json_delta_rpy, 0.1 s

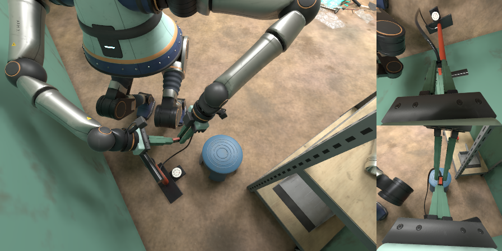R 351 228 535, -38 61 -69, 84 54 0, 0. L 328 269 527, 27 -42 -87, 85 53 1, 13. Camera 566 363 1117, -44 -12 -89, -21 98 -3

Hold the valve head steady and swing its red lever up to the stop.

{"right": {"position": {"x": -0.6, "y": 1.3, "z": 1.0}}, "left": {"grip": 0.00}}
